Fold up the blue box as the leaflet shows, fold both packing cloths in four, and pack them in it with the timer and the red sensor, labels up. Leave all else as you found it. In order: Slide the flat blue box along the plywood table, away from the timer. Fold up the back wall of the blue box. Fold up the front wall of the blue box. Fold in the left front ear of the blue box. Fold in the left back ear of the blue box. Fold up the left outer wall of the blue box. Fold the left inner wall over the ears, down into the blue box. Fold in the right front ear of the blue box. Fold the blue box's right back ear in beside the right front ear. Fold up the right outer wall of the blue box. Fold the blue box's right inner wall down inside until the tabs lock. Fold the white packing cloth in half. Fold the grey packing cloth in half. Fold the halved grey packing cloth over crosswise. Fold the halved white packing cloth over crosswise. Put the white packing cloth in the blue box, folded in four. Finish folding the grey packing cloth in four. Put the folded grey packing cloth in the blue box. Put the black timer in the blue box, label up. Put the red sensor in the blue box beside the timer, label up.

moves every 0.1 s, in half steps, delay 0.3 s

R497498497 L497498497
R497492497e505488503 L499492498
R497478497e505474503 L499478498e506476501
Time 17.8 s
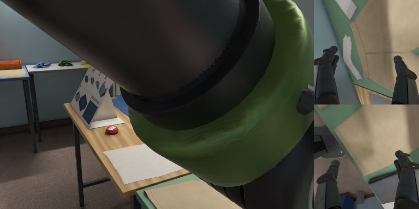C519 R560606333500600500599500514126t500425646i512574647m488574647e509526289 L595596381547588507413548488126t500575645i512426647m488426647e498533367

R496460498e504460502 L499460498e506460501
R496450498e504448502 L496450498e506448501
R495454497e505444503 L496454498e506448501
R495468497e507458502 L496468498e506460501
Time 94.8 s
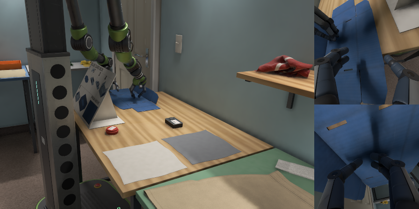C519 R465634677481594529404489474017t500482645i512516647m488517647e451538581 L421633686549568445413542475083t500551645i512451647m488450647e386545650

R499528494 L512514504
L518510509
Rt500497502i500501501m500499500 L525506514
Rt500501500i500498500m500497499 L523502515
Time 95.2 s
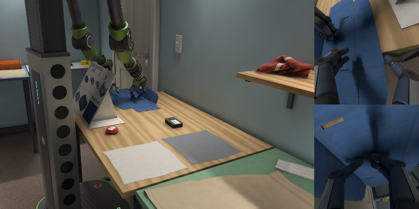C519 R465636678480593530404488474016t500484644i512518646m488517647e451535584 L421637686549568445413543475083t500551645i512451647m488450647e388544653

R496526492t500504499i500495499m500494498 L519496512
Rt500507498i500491499m500492497 L513488510
Rt500508497m500492497 L509482505t500494501
Rt500506498i500491500 L508480503t500493502
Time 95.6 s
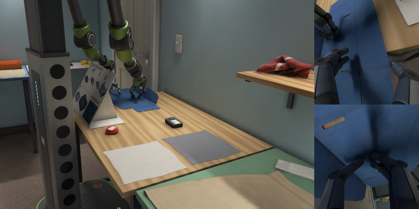C519 R466636678480593530404488474014t500486643i512519645m488515646e451535585 L424638688548568445413542475087t500555645i512451647m488450647e390542657

Rt500502500i500495502m500499500 L506480502500502497500t500492502
Rt500489505i500502505m500510504 L507480500t500492501
Ri500504506 L507478500500500497500
Rt500487505i500506506m500507502 L509478502t500493500
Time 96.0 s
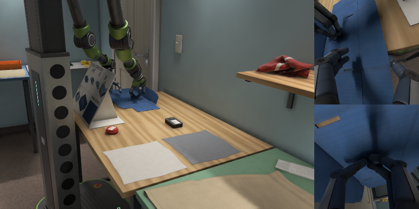C519 R464637678479593530404487474000t500494641i512513641m488507643e451535586 L425635689549568446413542475086t500554645i512451647m488450647e389543655

Rt500486505i500508507m500503500 L509480502
Rt500484506i500510508 L510480503501500498500
Rt500483506i500511508 L510480503t500494500
Rt500482505i500512508 L512480504
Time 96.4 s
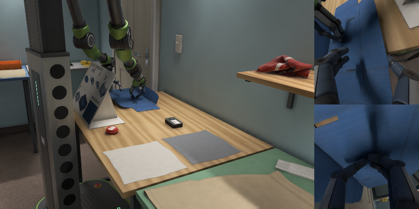C519 R465637678480593530404487474005t500491642i512511642m488516647e451535586 L426632689549568445413544476084t500552646i512451647m488450647e389544654

Rt500482505i500514508 L512480504t500494500
Rt500482505i500515508 L515482504501498498500t500494500
Rt500482505i500517507 L512486504
Rt500482505i500518507
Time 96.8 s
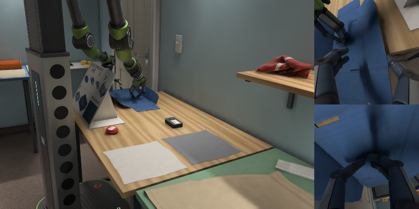C519 R465636678480593530404488473010t500487644i512511644m488517646e451535585 L427629690550568446414544476083t500551645i512451647m488450647e389544652

Ri500519507
Rt500481504i500520507
R502502501500500500500t500481505i500522507 L503502502
Rt500480505i500523507
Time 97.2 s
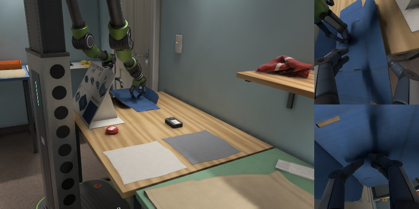C519 R465636678480593530404488473012t500485644i512511645m488517646e451535585 L428627690551568447414545476083t500551645i512451647m488450647e388544651

Ri500522505
Rt500488502i500513502 Lt500496501
Rt500491501i500502499 L501496496
Rt500492501i500488496 Lt500498501
